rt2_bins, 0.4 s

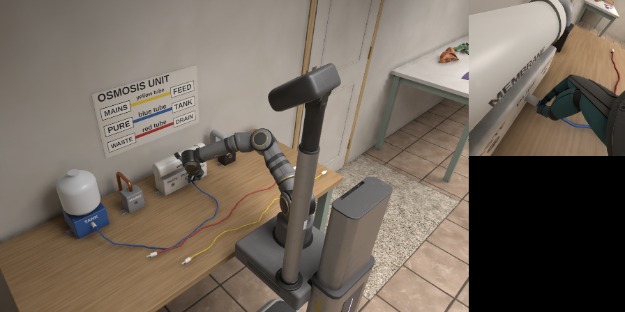R 599 71 47, 38 25 -89, 0 -96 -27, 0, tips 12 31 104, 13 48 105, 5 37 59. Base. Camera -494 802 1074, 61 -56 -56, -66 -75 2

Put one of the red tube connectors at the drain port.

0 128 128 128 128 128 128 234 128 128 128 128 128 128 128 128 130 128 128 128
